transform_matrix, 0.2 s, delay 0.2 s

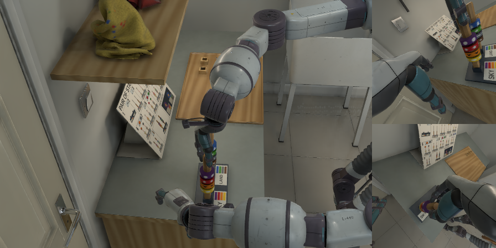R 682 319 240, -11 32 -94, 33 -88 -34, 22, tips 21 36 153, 34 78 154, 8 79 154. L 765 486 145, 17 -18 -97, -67 70 -25, 119, tips 22 14 152, 30 -130 154, 6 -130 154. Base. Camera 601 1229 1225, 12 -73 -67, -99 -12 -4
right matrix: 0.937 0.330 -0.113 0.682 0.348 -0.879 0.325 0.319 0.008 -0.344 -0.939 0.240; gripper: 0.022; thumb: 0.021 0.036 0.153; index: 0.034 0.078 0.154; middle: 0.008 0.079 0.154
left matrix: -0.725 -0.666 0.173 0.765 -0.689 0.701 -0.184 0.486 0.001 -0.253 -0.968 0.145; gripper: 0.119; thumb: 0.022 0.014 0.152; index: 0.030 -0.130 0.154; middle: 0.006 -0.130 0.154
base: 0.000 0.000 0.000

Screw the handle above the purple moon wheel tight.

right matrix: 0.999 0.040 -0.011 0.681 0.042 -0.940 0.337 0.318 0.003 -0.338 -0.941 0.239; gripper: 0.008; thumb: 0.022 0.049 0.150; index: 0.033 0.072 0.153; middle: 0.008 0.072 0.151
left matrix: -0.725 -0.666 0.174 0.765 -0.688 0.701 -0.184 0.486 0.001 -0.253 -0.967 0.145
